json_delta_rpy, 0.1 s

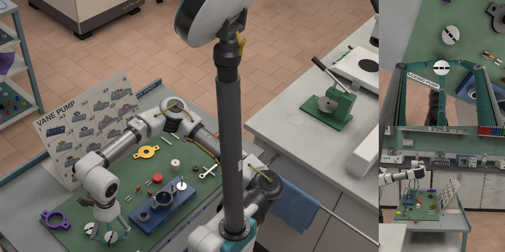R 388 173 51, 0 0 -100, -1 -100 0, 40, tips 0 -27 199, 22 13 199, -23 14 200. Camera -281 596 1375, 45 -53 -72, -73 -68 5

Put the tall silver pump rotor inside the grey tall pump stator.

{"arm": {"position": {"x": 0.1, "y": 0.1, "z": 4.3}, "grip": 0.15}}
